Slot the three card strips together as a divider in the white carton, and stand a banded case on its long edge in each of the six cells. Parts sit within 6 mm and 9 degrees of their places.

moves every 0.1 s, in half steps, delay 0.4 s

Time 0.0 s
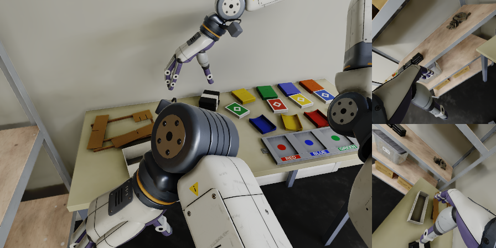C539 R503587407500600500402500480096t515488623i521606624m504606625r487607622l472604602e606519414 L478591297500600500598500520096t515512623i521394624m504394625r487393622l472396602e536566229

hold
B505500497
B516500489
B532500478
B547501469
B557502463
B559503461
B554504464
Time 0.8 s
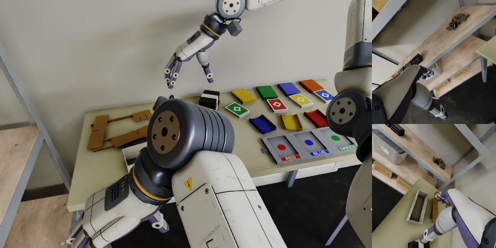C539 R502586409499600500401499483096t515488623i521606624m504606625r487607622l472604602e603519414 L473590300500600500599500517096t515512623i521394624m504394625r487393622l472396602e528566230

B546505469
B532505478
B515503489
hold
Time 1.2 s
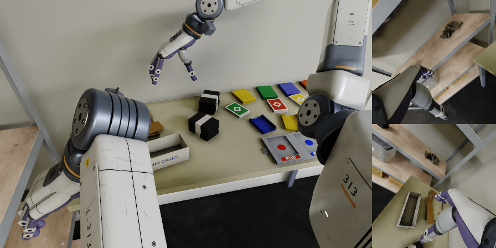C539 R488587416500600500400500494096t515488623i521606624m504606625r487607622l472604602e592519410 L448592311501600500600499506096t515512623i521394624m504394625r487393622l472396602e498566236

hold
hold
hold
hold
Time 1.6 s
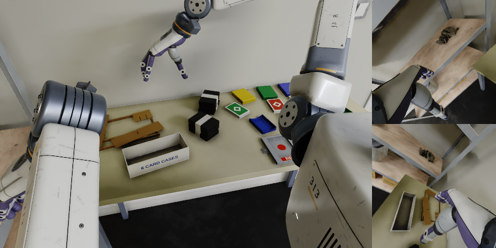C539 R484587419500600500400500498096t515488623i521606624m504606625r487607622l472604602e588519408 L440592315501600500600499502096t515512623i521394624m504394625r487393622l472396602e486566238

hold
hold
hold
hold
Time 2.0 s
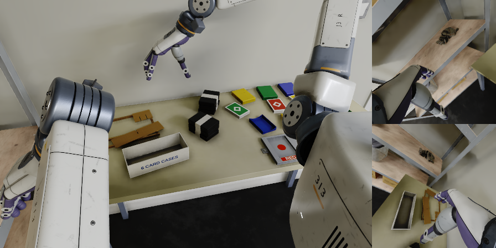C539 R486587419500600500400500498096t515488623i521606624m504606625r487607622l472604602e588519408 L442591315500600500600500502096t515512623i521394624m504394625r487393622l472396602e487566238

hold
hold
hold
Ri501500500r500495501
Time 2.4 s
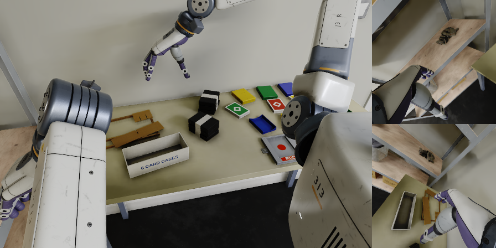C539 R486587419500600500400500498096t515488623i521606624m504606625r487607622l472604602e588519408 L442591315500600500600500502096t515512623i521394624m504394625r487393622l472396602e487566238

Rm501500500r500472499l501485506
Ri502500500m502500500r501440477l505454502
Rr502441452l507437478
Rr505466447l506453454
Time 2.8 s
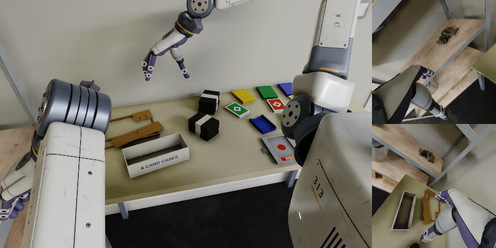C539 R485587419500600500400500498096t515488623i521606624m504606625r487606622l472604602e588519408 L441591315500600500600500502096t515512623i521394624m504394625r487393622l472396602e487566238

Rr503492468l504481457
Rr500500492l500500479
Rr500500498l501500496
Rr499500498l501500497
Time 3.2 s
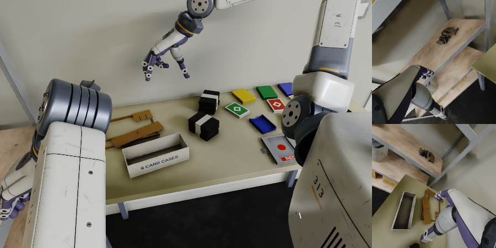C539 R485587419500600500400500498096t515488623i523606624m506606625r490540578l478540583e588519408 L441591315500600500600500502096t515512623i521394624m504394625r487393622l472396602e487566238

Li499500500m500513500r500505501
Rl500500498 Li497500500m500539491r500528499l501515506
Li495500500m501556468r501560477l505546502
Li495500500m502546454r502559452l507563478
Rl500501500 Lm502523460r504534448l506547454
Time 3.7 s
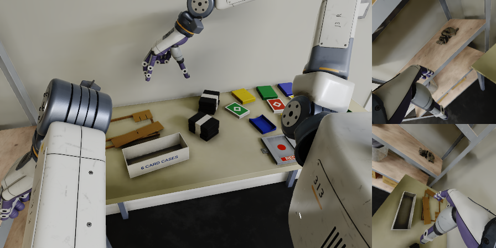C539 R485587419500600500400500498096t515488623i523606624m506606625r490540567l479538561e588519408 L441591315500600500600500502096t515512623i521394624m504394625r487393622l472396602e487566238

Lm501506479r502508467l503519459
Ll501501477
Ll501500495
Lm500500499r500500499l501500498
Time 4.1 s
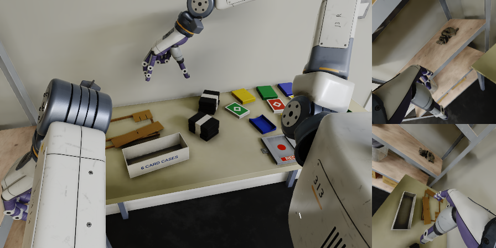C539 R485587419500600500400500498096t515488623i523606624m506606625r490540567l479538560e588519408 L441591315500600500600500502072t515512623i516395624m505454587r490458588l477454594e487566238

Ll500500498
Ll500500499
Ll500499499
hold
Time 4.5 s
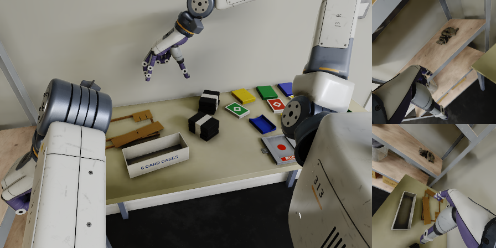C539 R485587419500600500400500498096t515488623i523606624m506606625r490540567l478539560e588519408 L441591315500600500600500502072t515512623i515395624m506456574r490460566l479462560e487566238

R495500497498500502500
R487500493494498507500
R478502487489496512500e498516520
R471500484485494515500e497522526
R464500478480494520500e494528531
R454496476474494525500e492538539
R448494475472494529500e489546545
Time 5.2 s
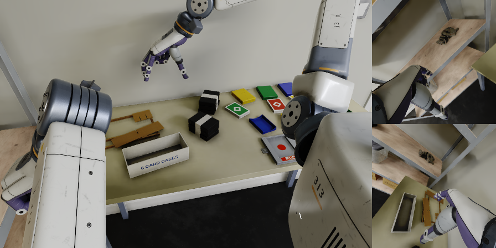C539 R483587417496600497400496497096t515488623i523606624m506606625r490540567l478539560e588521410 L441591315500600500600500502072t515512623i515395624m506456574r490460566l478461560e487566238

R440490474469496532500e485556552
R436488475466500536500e483564556
R433484478464504538500e479570555
R429484486460506537500e472578556
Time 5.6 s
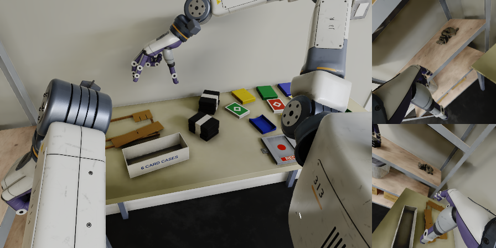C539 R475586412482597482402480495096t515488623i523606624m506606625r490540567l478539560e586527417 L441591315500600500600500502072t515512623i515395624m506456574r490460566l478461560e487566238

R426486491458510534500e467588554
R425490497457516532500e463596552
R424500501456522528500e460602547
R424510503455524521500e449612543
